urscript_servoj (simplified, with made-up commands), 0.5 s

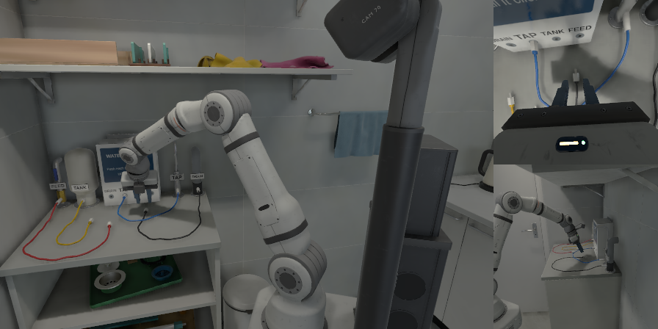R joints 18 24 94 -25 46 62, 620 -249 61, 19 -38 -90, -90 -43 0, 28. Torso joints 266. Base. Camera 45 600 488, 22 -93 -29, -97 -23 1
servoj([0.3070, 0.4257, 1.6393, -0.4388, 0.8114, 1.0792])
rq_move(191)
set_torso([0.266])
set_base([0.000, 0.000, 0.0000])

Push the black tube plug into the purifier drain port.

servoj([0.3182, 0.4773, 1.6691, -0.4723, 0.7346, 1.1180])
set_base([0.000, 0.000, 0.0001])
